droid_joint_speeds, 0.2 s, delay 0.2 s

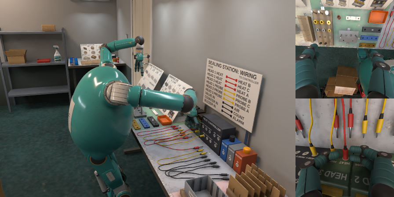R joints 86 34 -74 79 72 -92 -29, 533 -110 48, 7 -21 -97, -2 98 -22, 21, tips 0 -20 130, 12 19 130, -12 18 131. L joints 94 109 -53 124 -59 103 -46, 300 360 337, 0 0 -100, 0 -100 0, 126, tips 0 75 145, 12 -74 147, -12 -74 147. Torso joints 469. Base. Camera -164 -1268 733, 29 89 -34, 95 -31 1

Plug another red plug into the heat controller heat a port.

[-0.22, 0.55, 0.12, 0.59, 0.09, 0.00, 0.10, 0.83, 0.000, 0.000, 0.000, 0.000, 0.000, 0.000, 0.000, 0.000, 0.000, 0.00, 0.00, 0.00, 0.00, 0.00, 0.00, 0.00, 0.00, 0.000, 0.000, 0.000, 0.000, 0.000, 0.000, 0.000, 0.000, 0.000, 0.000, 0.000, 0.000, 0.00]
